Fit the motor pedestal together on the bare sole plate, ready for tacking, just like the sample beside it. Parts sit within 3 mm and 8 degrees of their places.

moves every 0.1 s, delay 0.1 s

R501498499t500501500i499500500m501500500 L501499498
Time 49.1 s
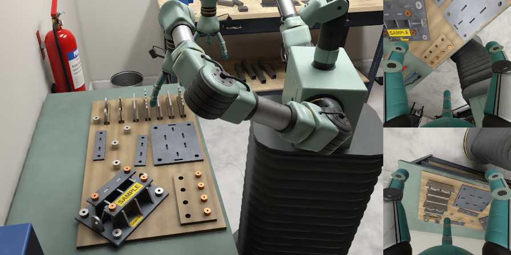C537 R515655589500600500491500400142t500418647i571541647m429541647e580587618 L490641481500600500509500600142t500582647i571459647m429459647e511598416

Rt500509500i492496500m508496500 L504499489
Rt500512500i490494500m510494500 L509499473
Rt500511500i491494500m509494500 L514499456
Rt500508499i491495499m509495499 L517499445
Rt500506500i491495500m509495500 L519499439
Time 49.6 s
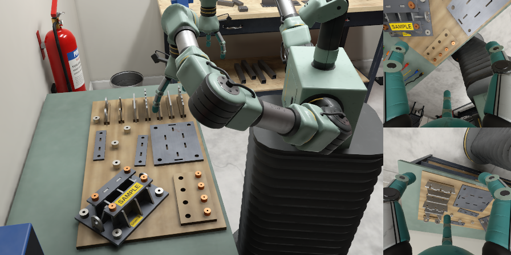C537 R515655589500600500491500400119t500432647i558534647m442534647e580587618 L494641468500600500509500600142t500582647i571459647m429459647e515599403

Rt500505500i491495500m509495500 L519499438
Rt500506500i490494500m510494500 L519498439
Rt500507500i490494500m510494500 L519499439
Rt500508500i490494500m510494500 L519499439
Rt500508500i490494500m510494500 L519499439
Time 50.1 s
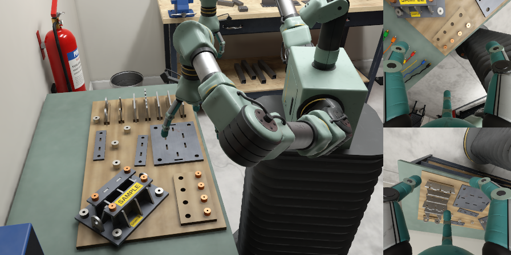C537 R515655589500600500491500400090t500442647i544525647m456525647e580587618 L502641439500600500509500600142t500582647i571459647m429459647e531603378

Rt500508500i490494500m510494500 L519499439
Rt500508500i490494500m510494500 L519499440
Rt500509500i489494500m511494500 L517499446
Rt500512500i489494500m511494500 L515499456
Rt500512500i490494500m510494500 L510498471
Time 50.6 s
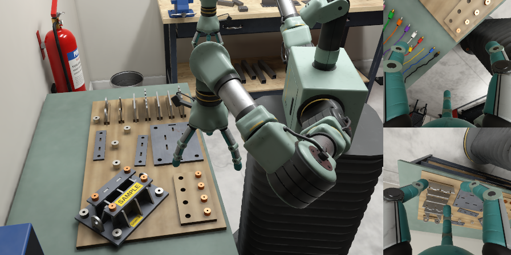C537 R515655588500600500491500400056t500457647i528516647m472516647e579587618 L510641413500600501509499600142t500582647i571459647m429459647e550609362

Rt500512500i495497500m505497500 L505498486
Rt500512500i497498500m503498500
Rt500504499i494497498m506497498
Rt500512496i482490492m518490492
R502499500t500504499i496498498m504498498
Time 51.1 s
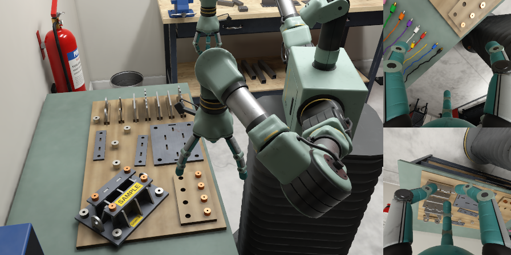C537 R515655589500600500491500400034t500470646i520512646m480512646e579587618 L511641410500600500509500600142t500582647i571459647m429459647e553610360

Rt500512497i490494495m510494495
Rt500498502i510506504m490506504
R503498500t500497502i509505504m491505504 L502498500
L502498500
hold
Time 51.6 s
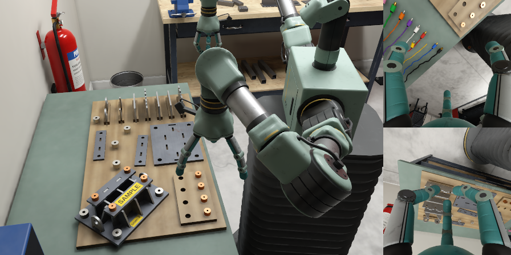C537 R516655589500600500491500400032t500475646i520512646m480512646e580587618 L511641410500600500509500600142t500582647i571459647m429459647e553610360

L502498500
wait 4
R502498502
R503497505500501501500
R505496510
R506496513500501502500
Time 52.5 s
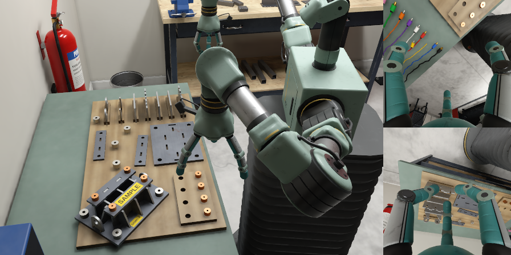C537 R516654590500600500490500400034t500475647i521513647m479513647e581588619 L512641410500600500509500600142t500582647i571459647m429459647e553610360

R507495516500501502500
R508495519500502502500e514502504
R510495522500502502500e517502504
R512495524500503502500e519504505
R513496526499503503500e521507507
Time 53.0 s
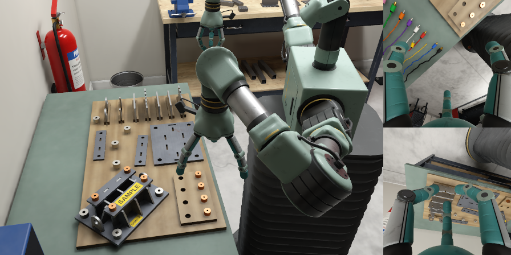C537 R519652598496600499488499401034t500475647i521513647m479513647e589590621 L512641410500600500509500600142t500582647i571459647m429459647e553610360

R515496527499502503500
R516498528498502503500
R518500529498502502500
R518503529497502502500
R519505528497501502500
